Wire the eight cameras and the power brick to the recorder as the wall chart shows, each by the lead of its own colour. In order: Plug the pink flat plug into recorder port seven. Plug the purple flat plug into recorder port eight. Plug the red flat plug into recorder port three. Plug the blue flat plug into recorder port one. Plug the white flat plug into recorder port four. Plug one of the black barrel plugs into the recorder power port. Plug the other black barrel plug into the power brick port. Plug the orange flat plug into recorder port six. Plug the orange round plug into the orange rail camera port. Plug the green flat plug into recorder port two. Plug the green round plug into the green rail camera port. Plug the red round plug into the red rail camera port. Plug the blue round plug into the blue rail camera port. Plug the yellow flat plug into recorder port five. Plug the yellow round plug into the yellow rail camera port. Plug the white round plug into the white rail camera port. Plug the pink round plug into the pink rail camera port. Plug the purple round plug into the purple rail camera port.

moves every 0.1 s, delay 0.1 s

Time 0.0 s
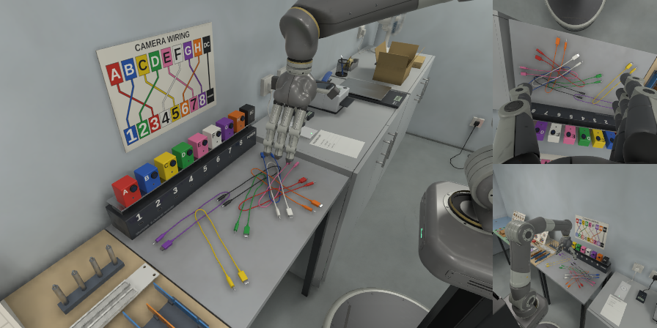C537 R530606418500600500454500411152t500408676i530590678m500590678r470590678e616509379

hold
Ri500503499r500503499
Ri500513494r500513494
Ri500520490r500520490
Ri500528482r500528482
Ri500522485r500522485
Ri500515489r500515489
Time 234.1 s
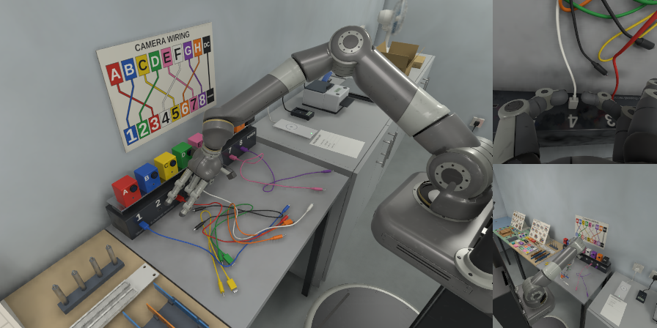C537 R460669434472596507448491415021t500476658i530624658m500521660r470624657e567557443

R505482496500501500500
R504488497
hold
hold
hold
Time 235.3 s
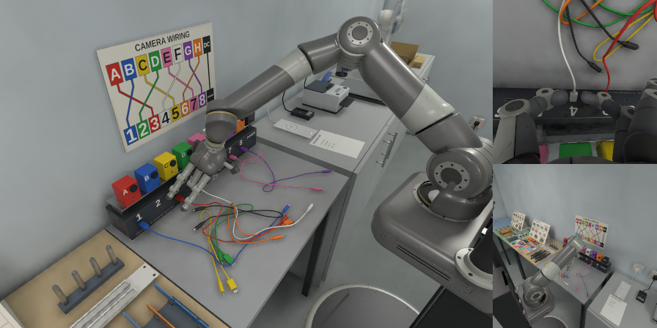C537 R466664432473596509443491419020t500477658i530624658m500521660r470624657e571551441

R535499495499520498500
R544499493499529497500
R548499493498534497500e512475483
R546499493498536497500e511479486
R546500495497538496500
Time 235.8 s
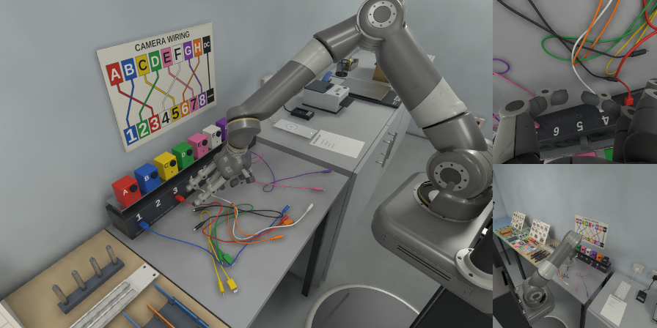C537 R489663429484597518408492461020t500477658i530624658m500521660r470624657e578537434

R545500494496539496500
R546500494496539497500
R547499494496538498500
R549499494496536498500e520485493
R552500494497533499500e524484493
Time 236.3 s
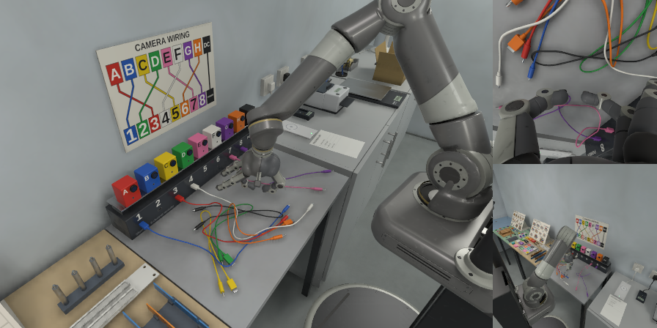C537 R516663426501599517406495533020t500477658i530624658m500521660r470624657e586528428

R555500493497524499500
R557499492498515499500
R557501493499507499500
R553504493499502499500
R540509495
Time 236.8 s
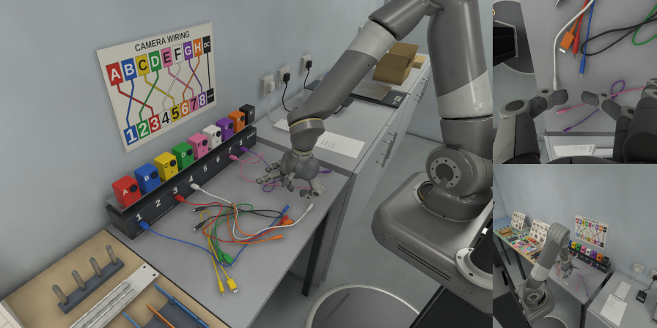C537 R547664422505599514418496557020t500477658i530624658m500521660r470624657e602516418

R524513497
R510513499
R503509499
R501504500
R500501500
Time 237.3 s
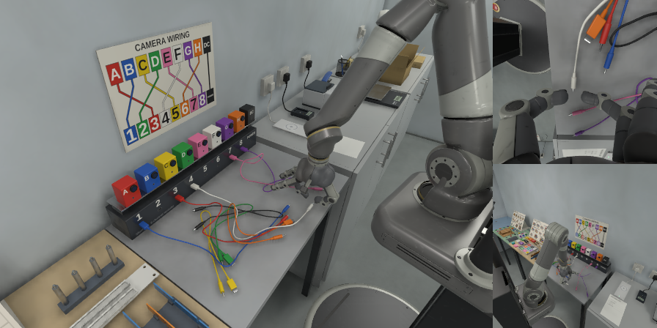C537 R553669421506599513418497557020t500477658i530624658m500521660r470624657e602517418

hold
hold
R499508499500501500500
R498515498500502500500
R498517498e486511513
R500514499
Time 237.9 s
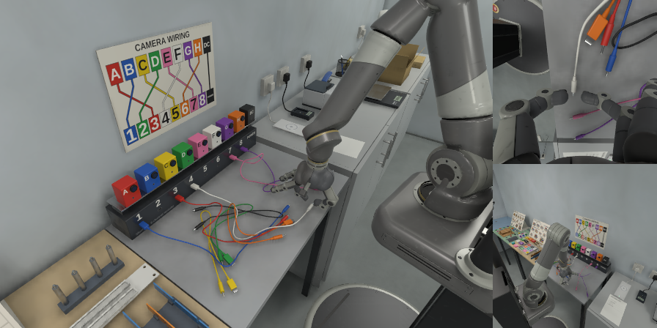C537 R553674421506599513419498558020t500477658i530624658m500521660r470624657e597520422

R501511500
R500510500
R499507500
R500505500
hold
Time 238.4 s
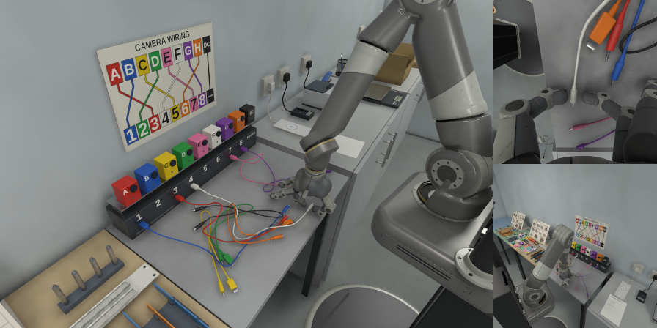C537 R553679421506599513419497558020t500477658i530624658m500521660r470624657e593523425

R500501500
Rt500503500m500496500
Rm500495500
Rt500504501
Rt500503501m500495501
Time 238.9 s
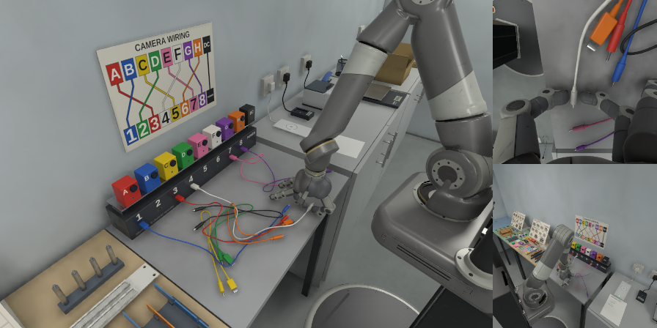C537 R553680420506599513419497558013t500480657i530624658m500516660r470624657e592524425

Rt500503501m500496501
Rt500503501m500495501
Rt500503500m500495500
Rt500504500m500495500
Rt500500499m500497498r500499501
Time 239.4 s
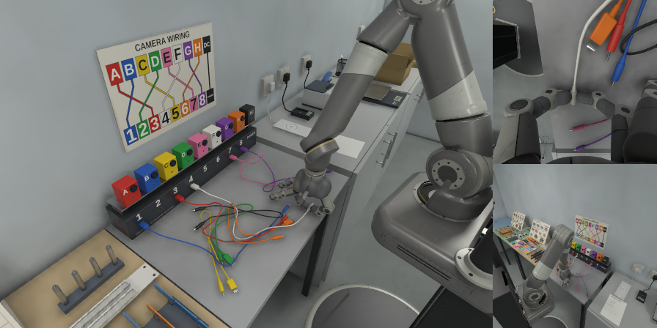C537 R553679420506599513419497558005t500483658i530624658m500511660r470624657e592523425

Rt500503497i500497502m500492495r500495505
Rt500501499i500495504m500496497r500493506
R501497500t500503499m500495498r500493506
R501493500r500496503
R501492500r500496503
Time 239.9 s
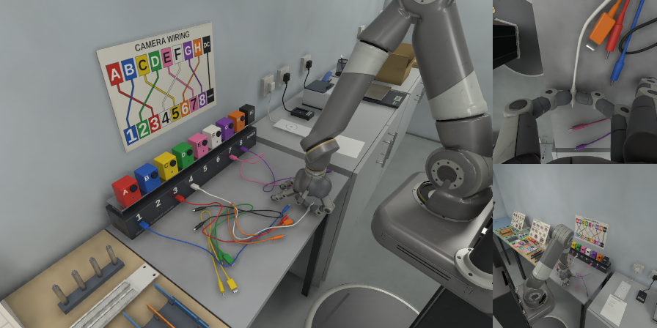C537 R553678421506599513419497559003t500483657i530616665m500510660r470618663e594522424

R500491500t500504499i500502498m500495498
R500488500t500504498i500501499m500494497r500495504
R500485500i500499501r500492505
R500483500t500504498i500498501r500492505
R500483500i500498501r500492505
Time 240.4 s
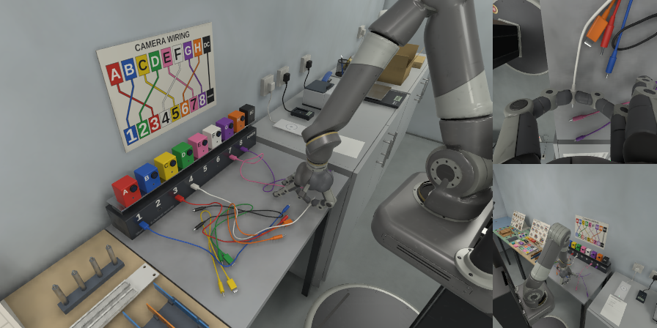C537 R553671421506599513419497558003t500483658i530612668m500510660r470609669e600518419

R500486500i500497502r500492505
R500490500i500494504r500492505
R500495500i500493504
R500498500i500495503r500496502
Ri500497502
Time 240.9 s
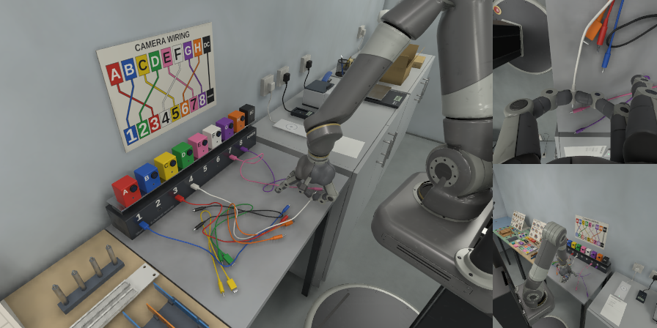C537 R553666420506599513419497558003t500483658i530604672m500510660r470599675e604515416

Ri500496502
Ri500497501r500498500
R501500502
R504497506500501500500i500498501r500497501
R507494511500502501500i500496502
R511492515501502501500
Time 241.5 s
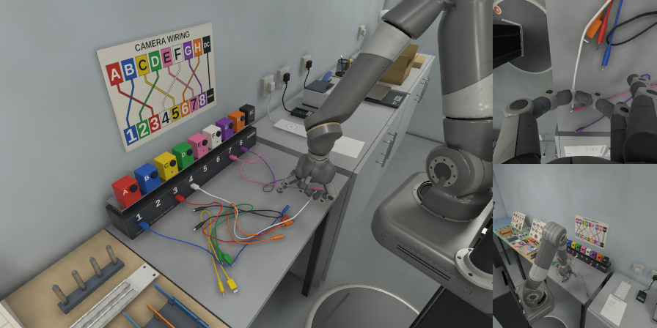C537 R554665422506599513419497559003t500483658i530600674m500510660r470596676e606514414

R514491519501502501500e517494493
R515489522501502501500
R516488526501502501500i500498501
R517487527501503501500
R517486528501504501500t500505498m500493497
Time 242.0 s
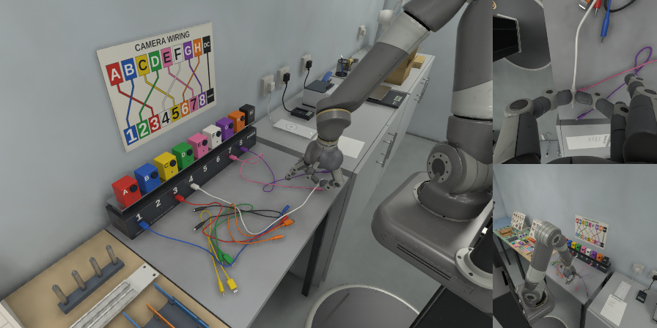C537 R562659434504599514422494562003t500483658i530596676m500510660r470595676e616510408

R517484531501505500500i500499500m500494497
R515482533501507500500
R512480533500510500500i500499500
R509479533500511500500
R508481531500511500500
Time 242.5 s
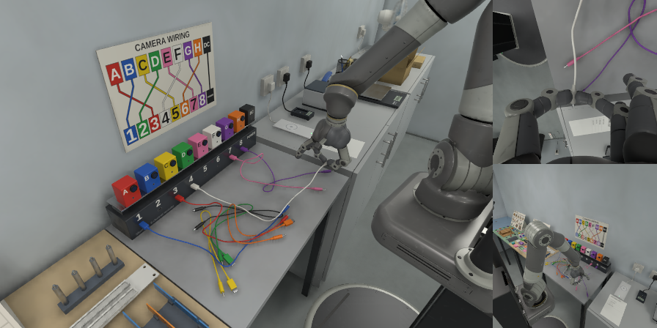C537 R570649452505599514432493573003t500484658i530595676m500510660r470595676e621509402

R507482531500511499500
R508484530501510499500
R510490526501510500500t500505497m500493496
R513506513500509501500t500504497m500493497e507504513
R514521501500508501500
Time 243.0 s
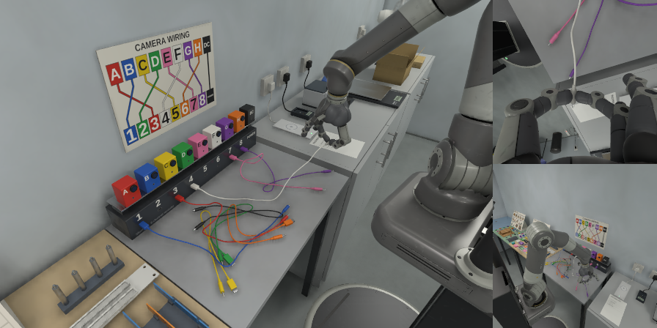C537 R575642468507599513448493585003t500484658i530594676m500510660r470595676e623510407

R512527492500507501500t500505497m500492496
R509527488500506501500m500493496
R508527487500506501500m500491495
R507526488499506501500t500507496m500490494
R505526490498505502500m500489493
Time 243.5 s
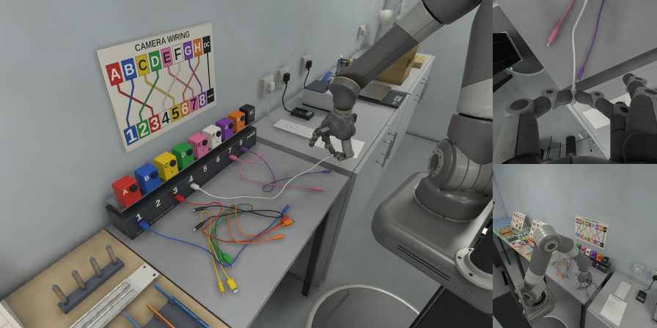C537 R581657463507599511459493591003t500484658i530594676m500510661r470595676e624513415

R503525491498504503500t500508495m500487493
R503524492498502503500t500509494m500486491
R502522493498501502500m500486492e501510521
R501521493498502502500t500510494e501511520
R500520494498502502500e499510517
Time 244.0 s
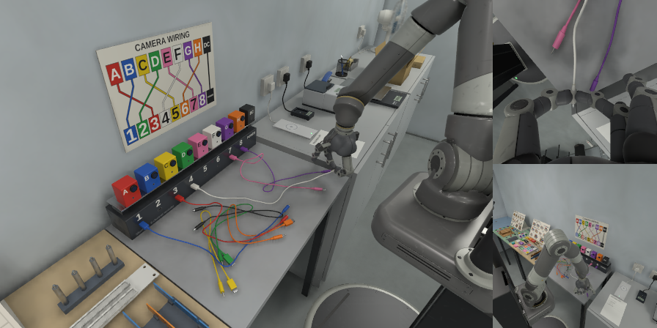C537 R582671458503600506465495594003t500484658i530594676m500510660r470595676e624518427

R500517495498501502500t500509495r500499500e498509514
R500513496498501502500t500510494m500485491e498507512
R500509498t500507496m500489494
R500507500t500505497m500492496
Rt500501499i500498501m500498499
